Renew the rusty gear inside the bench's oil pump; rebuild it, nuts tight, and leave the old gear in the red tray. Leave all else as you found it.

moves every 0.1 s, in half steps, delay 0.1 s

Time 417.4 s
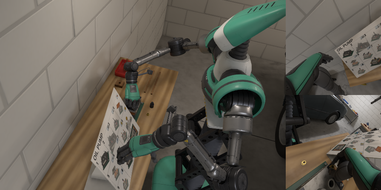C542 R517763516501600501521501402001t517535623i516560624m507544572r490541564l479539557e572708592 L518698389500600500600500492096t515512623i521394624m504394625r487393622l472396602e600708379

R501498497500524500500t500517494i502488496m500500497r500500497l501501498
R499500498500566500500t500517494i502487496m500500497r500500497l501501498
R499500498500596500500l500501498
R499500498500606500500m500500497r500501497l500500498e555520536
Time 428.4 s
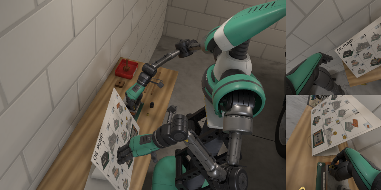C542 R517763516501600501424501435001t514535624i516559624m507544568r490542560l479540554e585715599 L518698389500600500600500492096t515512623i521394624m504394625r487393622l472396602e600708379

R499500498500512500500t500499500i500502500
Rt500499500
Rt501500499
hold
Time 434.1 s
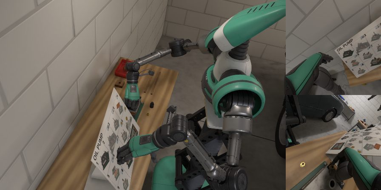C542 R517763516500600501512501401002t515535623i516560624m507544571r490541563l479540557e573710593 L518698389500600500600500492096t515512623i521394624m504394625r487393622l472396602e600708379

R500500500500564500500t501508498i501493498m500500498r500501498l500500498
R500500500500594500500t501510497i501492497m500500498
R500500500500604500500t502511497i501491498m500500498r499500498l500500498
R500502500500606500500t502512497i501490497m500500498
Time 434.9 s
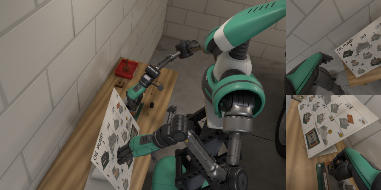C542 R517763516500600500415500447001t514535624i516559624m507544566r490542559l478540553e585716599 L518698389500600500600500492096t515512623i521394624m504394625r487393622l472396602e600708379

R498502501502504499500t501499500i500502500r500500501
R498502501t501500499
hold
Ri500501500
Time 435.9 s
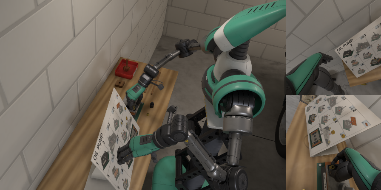C542 R517763515500600501430501428005t514533623i516561624m507544568r490542560l478540555e584713600 L518698389500600500600500492096t515512623i521394624m504394625r487393622l472396602e600708379

R498498501499392498500i500499500
R500498500497388499500t501499501i500503501m499499506r500499506l501499504
R501498497497416499500t501506499i501495499r500499505
R499496498497460499500t502513496i502488496m500500501r500500501l501500501
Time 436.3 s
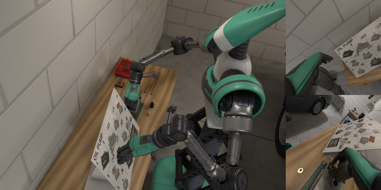C542 R517763516500600502498502400005t515533624i516562625m507544569r490541561l478540555e575709596 L518698389500600500600500492096t515512623i521394624m504394625r487393622l472396602e600708379

R500498500t501509497i501492497m500500497r500500497l500500498
R503500501500502500500i500496499
R502500499502532499500t500508498i500495499m500500497r500500497l500500498e514494522
R502500499502572499500t501507498i501495499r500501498l500501498
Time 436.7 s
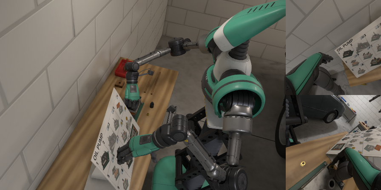C542 R517763516500600500515500401000t515536623i516558623m506543569r490541562l479539556e572709593 L518698389500600500600500492096t515512623i521394624m504394625r487393622l472396602e600708379

R502500499500600500500t501509497i501494498m500501498
R503500498498606501500t502512496i501492497m500501498r500501498e560536523
R501502497498608501500t502513496i501490497l500501499e559560500
R499502498500612500500t503513496m500500498
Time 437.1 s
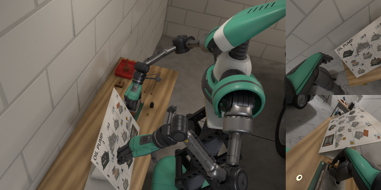C542 R517763516501600501457501410001t514535623i516558624m506544567r490542560l478540554e581710600 L518698389500600500600500492096t515512623i521394624m504394625r487393622l472396602e600708379

R497500499501588502500t502506498i501495498m500500499
R497500499501546502500t500499500i500500499m500500501r500500501l500499501
Rt500499500i500501500
Rt500499500
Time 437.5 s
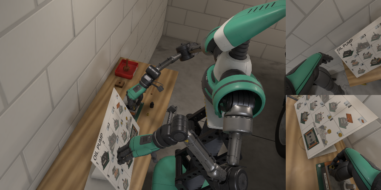C542 R517763515500600500415501448002t514534623i516559624m507544566r490542559l478541553e587719597 L518698389500600500600500492096t515512623i521394624m504394625r487393622l472396602e600708379

R500500500500472500500
R503500501500430500500
R501500502500400500500t501501500
R498500504500390500500
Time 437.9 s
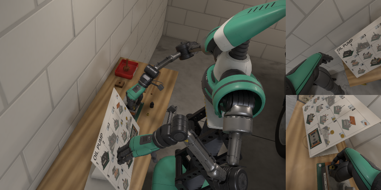C542 R517763515501600501427501431004t513533624i516560624m507544567r490542560l478540554e585716599 L518698389500600500600500492096t515512623i521394624m504394625r487393622l472396602e600708379

R499498503500388500500
R498498501497388499500t501499501i500503501m500499503r500499503l501500502
R500498500497414499500t501506499i500496499m500499506r500498506l501499504
R500498500497456499500t502511497i501490497m500500503r500499502l501500502
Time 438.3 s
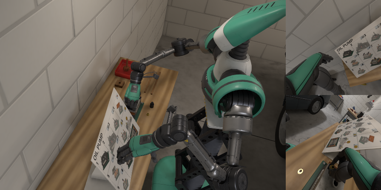C542 R517763516500600502495502400005t514533624i516561625m507544567r490542560l478540555e576711595 L518698389500600500600500492096t515512623i521394624m504394625r487393622l472396602e600708379

Rt501507498i501495498m500500499r500500499l500500499
R500498500500502500500i500497499
R502500499500530500500t500506498i500496499
R501500497500570500500t501507498i501494499
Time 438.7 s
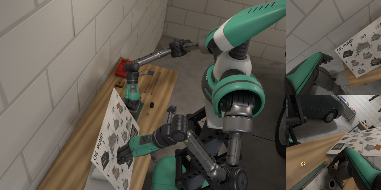C542 R517763516500600501514501401002t515535624i516559624m507544569r490541562l479540556e573711592 L518698389500600500600500492096t515512623i521394624m504394625r487393622l472396602e600708379

R502500499500598500500t501509497i501494498m500500499r500501499
R500500500500606500500t501510497i501493498m500501498r499501498l500501499
R499500498500606500500t501511497i501491497
R499500498500608500500t502512497i501490497m500500498r500501498l500501498e533538493
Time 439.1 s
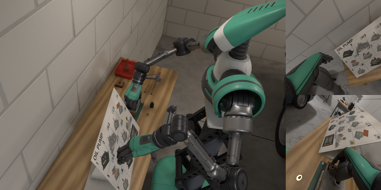C542 R517763516500600501457501410001t514535623i516559624m507544568r490541561l478540555e581712599 L518698389500600500600500492096t515512623i521394624m504394625r487393622l472396602e600708379

R499500498498590501500t501507498i501494498m500500499r500500499l500500499
R499500498499552503500t500501500i501500500m500500501r500500501l500499501
Rt501499500i500502500
R500500500502504499500t501499500r500500501
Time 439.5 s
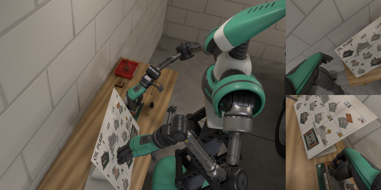C542 R517763515500600500414500449002t513534624i516559624m507544567r490542559l478541554e586718598 L518698389500600500600500492096t515512623i521394624m504394625r487393622l472396602e600708379

R500500500502482499500
R500500500502442499500
R501500502500408500500
R501500504500394500500t500501499
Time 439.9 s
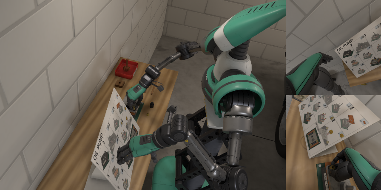C542 R517763515500600501423501436004t514533624i516560624m507544568r490542560l478540555e585716599 L518698389500600500600500492096t515512623i521394624m504394625r487393622l472396602e600708379

R498500504499392498500i500499500
R498498501499392498500
R500498500497402499500t501503500i500499500m499499506r500499505l501499504
R502498499497440499500t502510498i501492498m499499504r500499503l501500502
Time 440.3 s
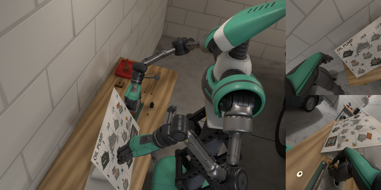C542 R517763516500600502486502401005t514533623i516561625m507544568r490542560l478540555e577710597 L518698389500600500600500492096t515512623i521394624m504394625r487393622l472396602e600708379

Rt502517495i502485495m500500499r500500499l501500499
Rt502518493i502485494m500500497
R500500500500514500500t502519493i503485494m500500497
R500500500500552500500m500500497r500500497l501501498
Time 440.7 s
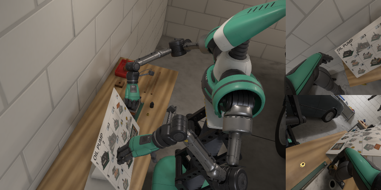C542 R517763516500600500512500401001t515535624i516558624m506544569r490541561l479540556e573710593 L518698389500600500600500492096t515512623i521394624m504394625r487393622l472396602e600708379

R500500500502588499500l501501498
R502500499500604500500m500500497r500501497l500501498
R501500497500606500500m500500497l500500498
R501500497500608500500
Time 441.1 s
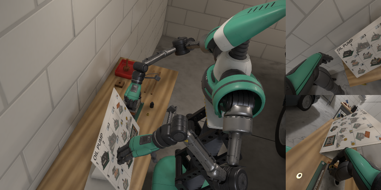C542 R517763516501600501463501407000t514536623i518558624m506544566r490541558l479541553e580711599 L518698389500600500600500492096t515512623i521394624m504394625r487393622l472396602e600708379

R499500498500600500500t503513496i500490496l500500499
R499500498499564503500t502504499i500497499m500500501l500500501
R499500498501528502500t501499500i500501500m500500502r500500501
Rt501499500i501502500
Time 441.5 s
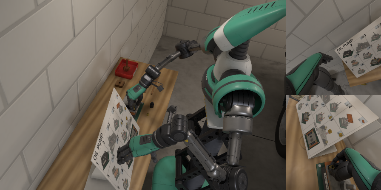C542 R517763515500600500415500447001t513535624i517558624m506544564r490542557l478541552e585716599 L518698389500600500600500492096t515512623i521394624m504394625r487393622l472396602e600708379

Rt501499500
R498500501
R500500500500500500500
Ri500499500
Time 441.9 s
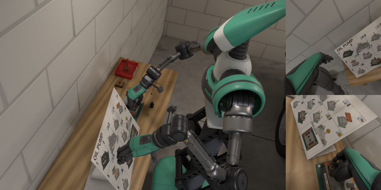C542 R517763515500600501413500450004t513532624i518560624m506544566r490542558l478541553e585717598 L518698389500600500600500492096t515512623i521394624m504394625r487393622l472396602e600708379

hold
R500500500500490500500t501501499
R500500500500452500500
R501500502502416499500t501502499
R499498503500398500500
